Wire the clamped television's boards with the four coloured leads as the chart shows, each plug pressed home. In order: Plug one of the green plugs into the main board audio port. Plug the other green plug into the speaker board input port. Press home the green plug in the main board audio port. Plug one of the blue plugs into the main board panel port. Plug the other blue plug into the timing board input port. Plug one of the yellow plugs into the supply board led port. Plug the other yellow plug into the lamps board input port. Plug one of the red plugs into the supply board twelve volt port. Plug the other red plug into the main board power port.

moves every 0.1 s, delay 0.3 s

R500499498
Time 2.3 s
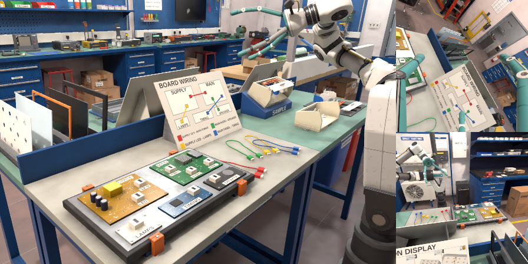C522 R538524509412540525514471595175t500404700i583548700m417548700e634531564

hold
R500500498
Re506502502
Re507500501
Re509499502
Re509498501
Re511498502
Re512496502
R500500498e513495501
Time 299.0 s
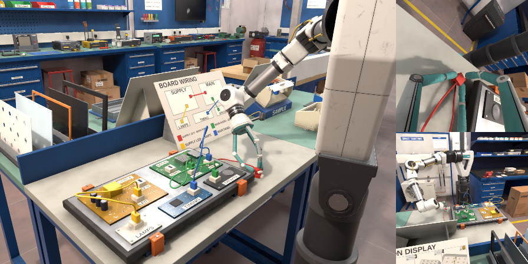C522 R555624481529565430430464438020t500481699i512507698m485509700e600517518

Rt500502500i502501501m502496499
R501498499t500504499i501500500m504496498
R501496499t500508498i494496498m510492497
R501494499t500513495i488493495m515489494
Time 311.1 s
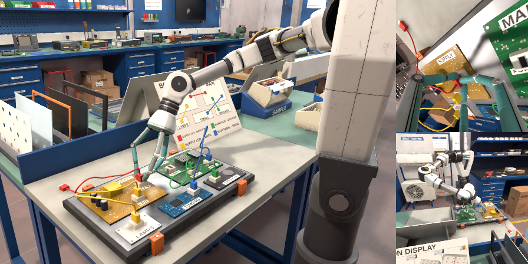C522 R463615446468584457593521470008t500485698i499501693m490512698e563527513

R497494493513499487500t500499500i502501501m499501500
R498492494513499489500t500499500i502501501m498500500
R499492495511499491500t500498500i502501500m498500500
R499490496511499492500
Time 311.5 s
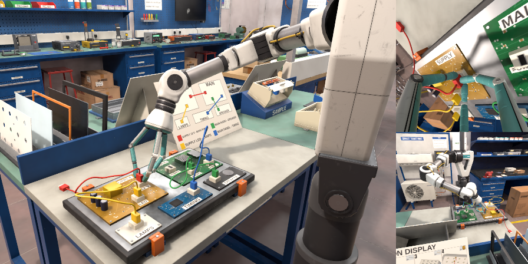C522 R463615446473588462595517472011t500483698i500501693m489514699e558525512

R499487496513499491500
R498483495516498490500e460474483
R497480495519498489500i499500500e456471479
R495476495519495489500t500501499
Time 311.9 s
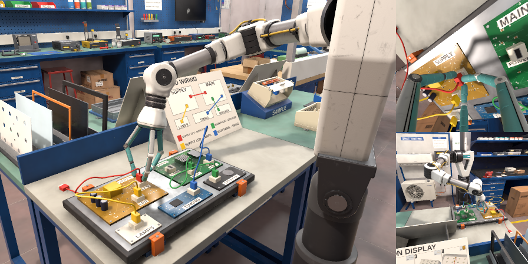C522 R463614445484595473596510475016t500480698i504503694m487514699e548519509

R494473496518491489500t500500501i507504502m498499500
R492469497514486491500i511506504m496498500
R490467497512482492500t500499501i512506504
R488467498510479494500i508503503m497498500
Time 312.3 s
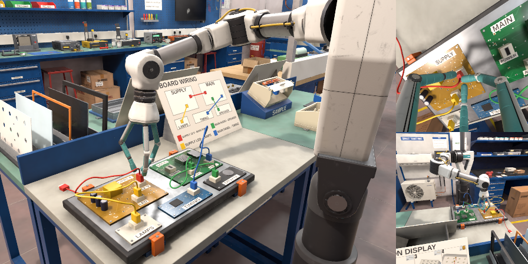C522 R463608446495600492598503479015t500481698i503503693m487514699e535511503

R486468498510478495500i504502502
R481474498510477495500t500499500i502501501
R477480497510477496500i501501501
R471488498510477497500
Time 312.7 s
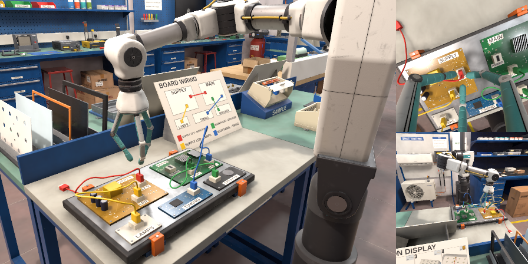C522 R460597446504600508600496500027t500480699i516509698m482511699e523502494

R468494498510477497500
R465497499510477498500
R465498498510477499500
R464499499510477500500
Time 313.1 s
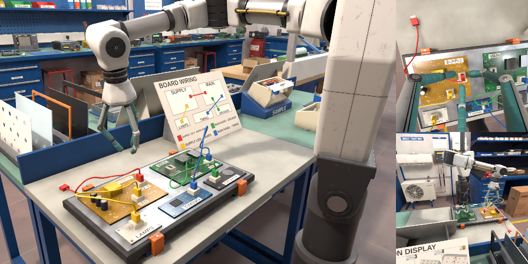C522 R453591447506598518597490521029t500479699i518511699m482511699e516498487

R465499499510477501500
R465499499511477501500
R465500499511477502500
R466501499510477502500
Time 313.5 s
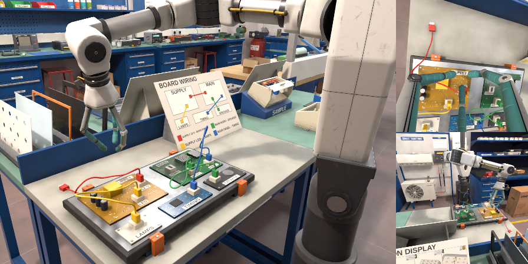C522 R441591447501595530588485544029t500479699i518511699m482511699e509497477

R467502500510477503500
R471506500510477504500
R475512500510476505500
R479520499509476505500
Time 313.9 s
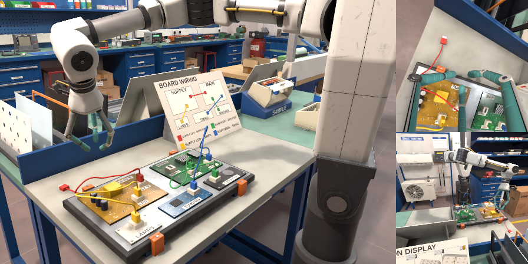C522 R429591448491591540574479564029t500479699i518511699m482511699e504496469

R483527499509476505500
R486532499508477506500
R487533500508477507500
R488533501508477507500
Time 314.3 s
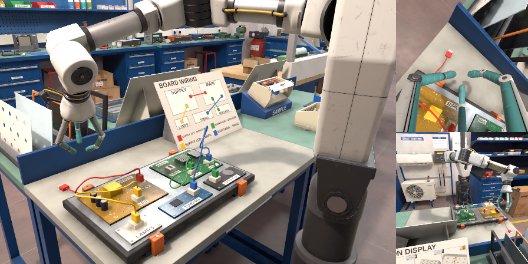C522 R419594449476586545556475579029t500479699i518511699m482511699e502497466

R488534501507478507500
R488535502506481506500e501516501
R488535503504485505500
R489534504503490504500
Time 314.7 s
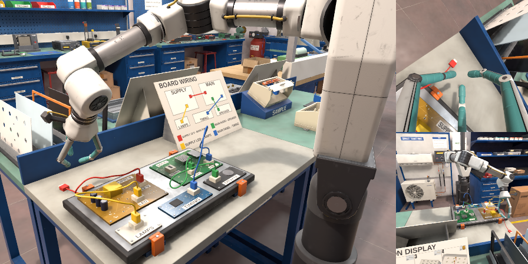C522 R413605449459580544536470588029t500479699i518511699m482511699e502501466

R489530505
R492523504501497501500
R494515503
R498508501
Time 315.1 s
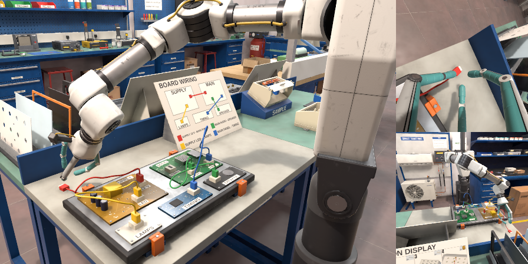C522 R408616450446574540521467592029t500479699i518511699m482511699e502507466

R499503500
hold
hold
hold
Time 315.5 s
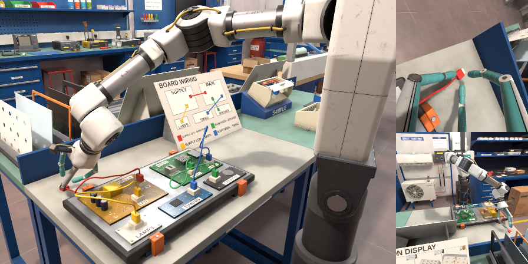C522 R405622451445574539519466592029t500479699i518511699m482511699e502512464

R498501500
R496504502
R493507505499500501500
R491509506
R491509506
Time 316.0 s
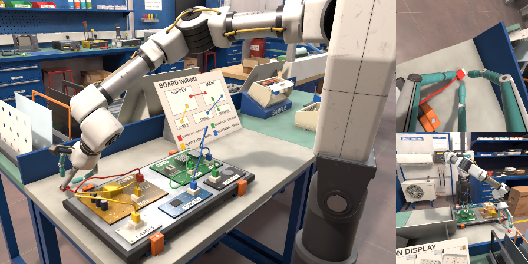C522 R405623451445574539519466592029t500479699i518511699m482511699e502513464

R493509504
R496508502
R497505501
hold
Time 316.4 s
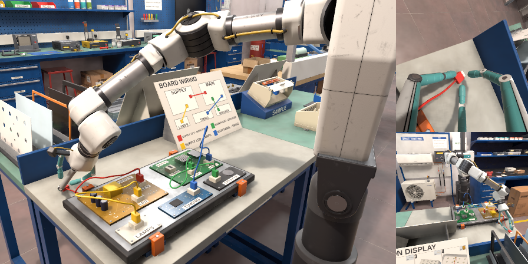C522 R402626453444574538520467592029t500479699i518511699m482511699e502516463

R500500500
Rt500500501m500500501
hold
hold
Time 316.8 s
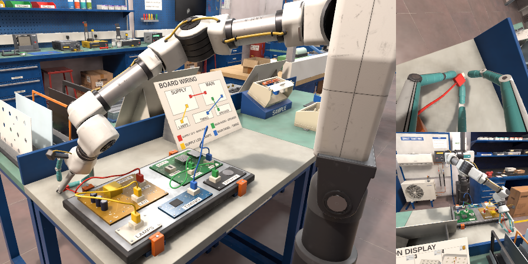C522 R401628454444574538520467592029t500479699i518511699m482511699e502518462

hold
R501501500t500505499i494496498m506496498
Rt500516494i480488492m520488492
Rt500526490i469482486m532481485
Rt500517494i485491493m519484491
R501499498t500506499i502501502m506487497
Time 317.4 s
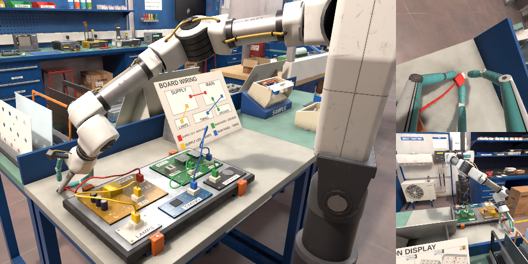C522 R401628454444574538520467592025t500481699i516510699m483510699e502518462

Rt500503500i507504504m502489499
R500498498t500502500i508506504m500490499
R500496499t500501500i507504502m500493499
R500494499
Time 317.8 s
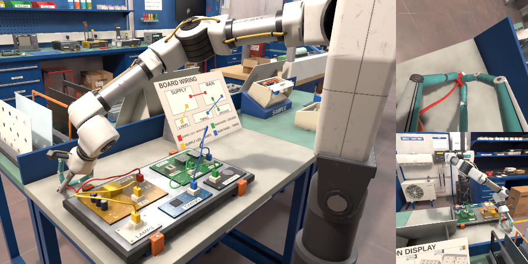C522 R401629454444573538520467592011t500484698i503502694m488512698e502518462

R500492499m502496498
R501489499
R501488499
Rt500504499i498499500m505495499
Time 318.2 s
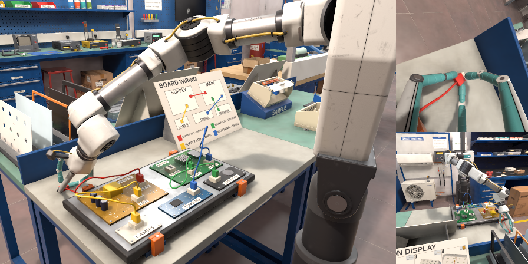C522 R401628454444574538520467592021t500482699i512507698m484509699e502518462

R500494498t500505498i497498499m506495498
hold
Rt500505499m506494498
Rm505494498
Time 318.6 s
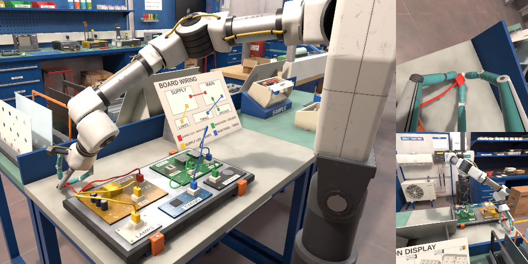C522 R401625455444574538520467592021t500482699i512507698m484509699e502516463

hold
R502497499500501500500m504494498
R503494499500502499500t500503499i501501501m503495499
R505488500499503498500
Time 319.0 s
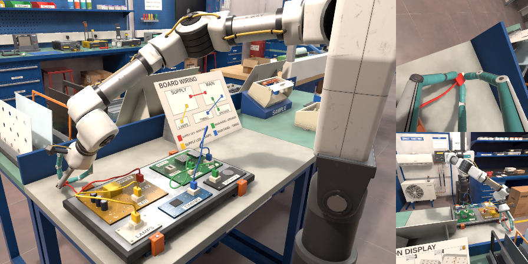C522 R401625454444574538520467592018t500482699i510506697m485509699e502516463

R508481500498505497500
R512473501497508496500
R516466502496511495500
R523461504495514493500
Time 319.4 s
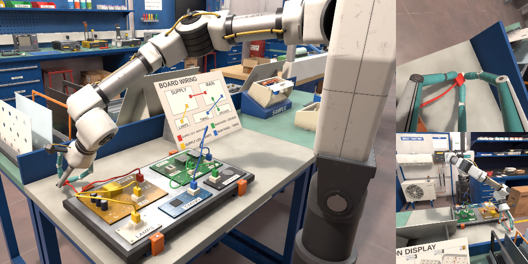C522 R401624454445574539521467592019t500482699i511506698m484509699e502515464

R530458506494516493500
R538460507493518492500
R545464510492518493500i501500500
R551470511492518493500t500503500
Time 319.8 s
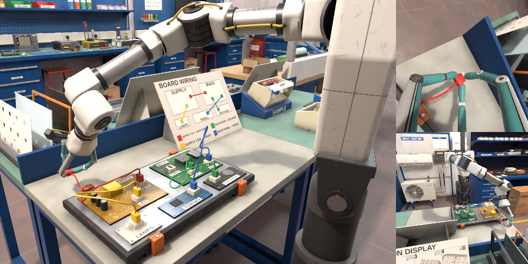C522 R406614456453578541529470591019t500482699i511506698m484509699e503508467

R557476513491518493500m503496499e523479532
R561482514491518493500
R563487515491519493500t500502499i501501500m502497499
R563493515490519494500i502501500
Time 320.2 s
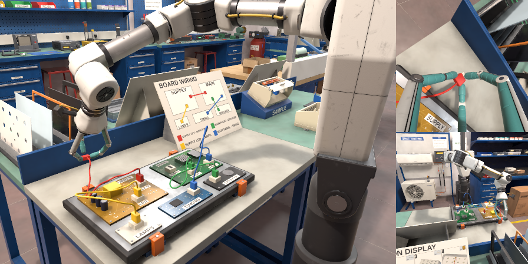C522 R421603459468585542544474586020t500482699i511506698m484509699e508499476

R562497515490519495500i502502501m502498500
R562502515490518495500i501500500m503497499
R561505515490518496500t500506498i495497498m508494497
R559508515490518496500t500504499i497498499m505496498
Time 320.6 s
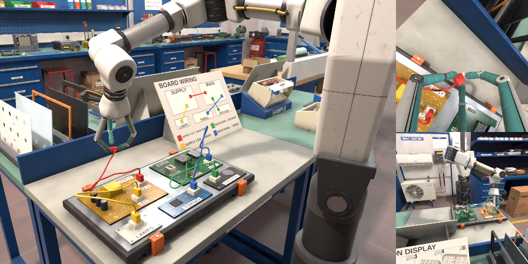C522 R441599464482591538560480578021t500482699i513507698m484509699e517494488

R556511514490518497500i499500500
R550514512490517497500m503495499
R543517510491516498500
R535518508492513498500
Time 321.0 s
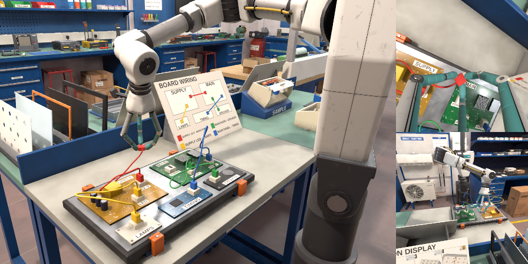C522 R462600469493595530573485566019t500482699i511506697m485510699e530494500

R526518506494511499500e524509513
R518517504495508499500
R511515502m505497498
R505512500t500503499i501500500m504497498
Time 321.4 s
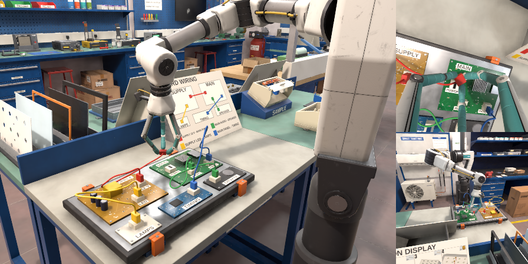C522 R477606473500598520584490553020t500482699i511507698m484509700e542498508

R502508499t500502500i501501501
Rm503496499
Rt500504499i499500500m504495499
hold
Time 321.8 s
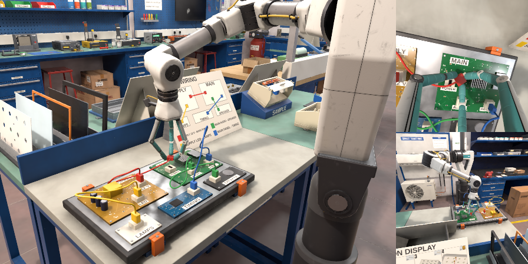C522 R482612474502599516588491548020t500482699i511507698m485510699e545501510

Rt500503499i500499500m503496499
Ri502500501m502497499
Rt500501500i502501501
R501499499i502501500m501497499
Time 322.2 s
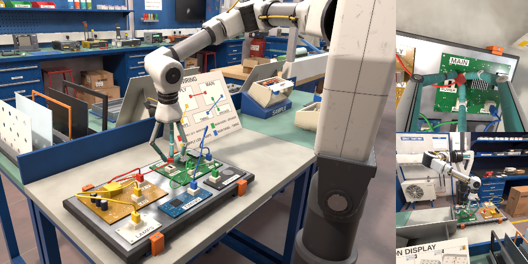C522 R482613474502599516588491547020t500482699i511507698m485509699e545501510

Ri502501500m501498499
hold
R501499497502501501500
R501499496506501500500t500504499i498499499m505497499
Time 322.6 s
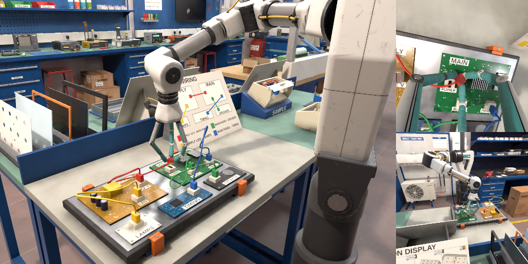C522 R482613474502599516588491548022t500481700i513507699m484509699e545501510

R500499494511502500500i497498499
R500499492515503499500m505496498
R500499490519503499500m504495499
R500499490522504499500t500503499i500501500m502496499
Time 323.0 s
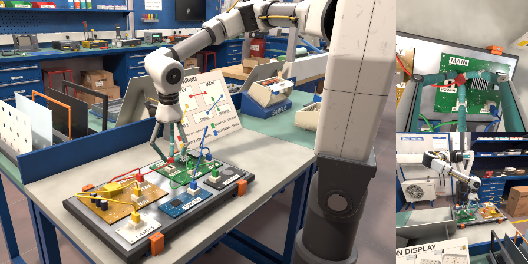C522 R482613474501598517588491547022t500482700i514508699m484509699e545501509

R500500490523504499500t500502499i501501500
R500501490524504498500i502501501
R500501490523504498500i502501501m501497500
R499501490522504498500t500504499i499500500m503497499
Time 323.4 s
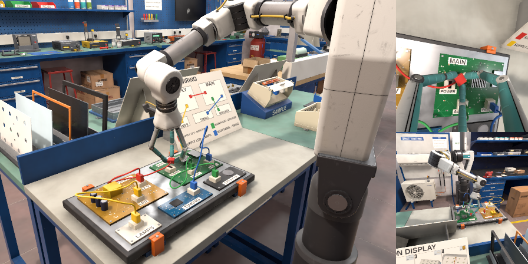C522 R482613473503593535589482541020t500482699i512506698m485510699e533500503

R500501491520504498500i498499499m505496498
R499502492518503498500m505496498
R500503494514502498500t500502500i501500500m503496499
R500503495510502499500m502497499
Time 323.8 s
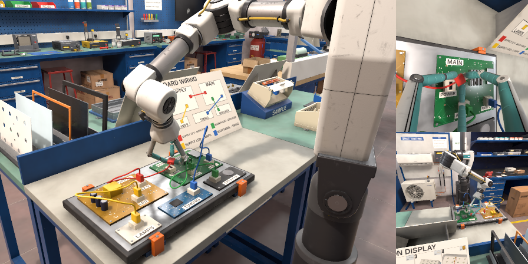C522 R482613472507581558591471531022t500482699i513508699m484509700e519502490

R500503497
R501504498503501500500t500502500i501501501
R501503499i501501501m501497500
R501502499i501501501m501498500
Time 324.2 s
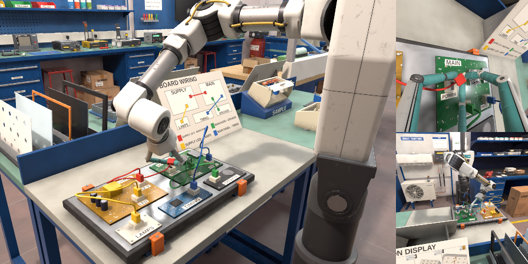C522 R482613471510570571591465522021t500482700i513507698m485510699e510507480

Rt500501499
Ri501500500
hold
hold
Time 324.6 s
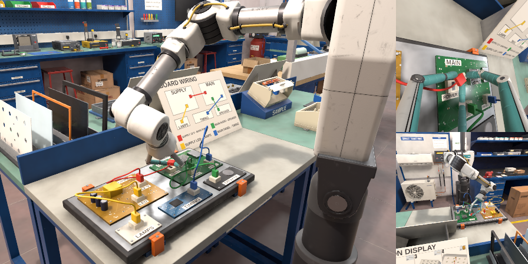C522 R482614471511568572591464521022t500482700i514508699m484510700e509508478

R500498499
R500496499t500505499i495498499m506495498
R500494499t500510497i489494496m511491495
R501492499t500514496i485491494m517488493
R501492499i489494495
R501492499t500514495m516485492
